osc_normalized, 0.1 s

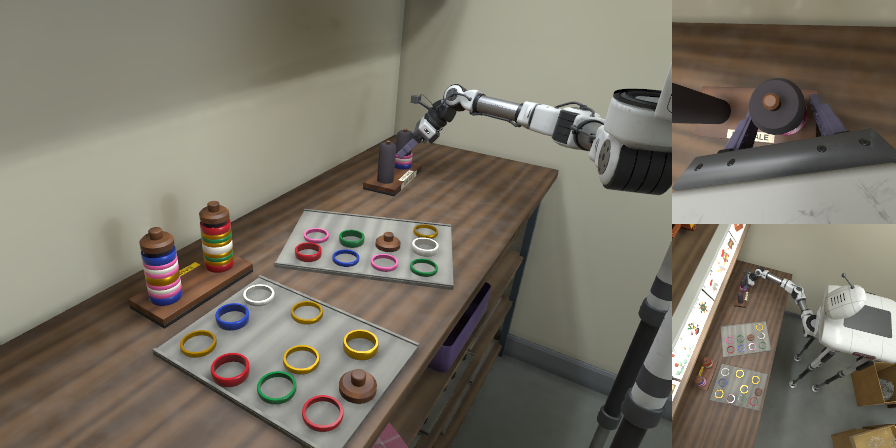R 860 -397 77, 60 22 -77, 35 -94 -1, 69. Base. Camera 241 943 588, 48 -74 -47, -83 -55 3

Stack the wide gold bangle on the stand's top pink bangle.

[0.001, 0.001, 0.116, 0.000, 0.000, 0.000, -0.26, 0.000, 0.000, 0.000]
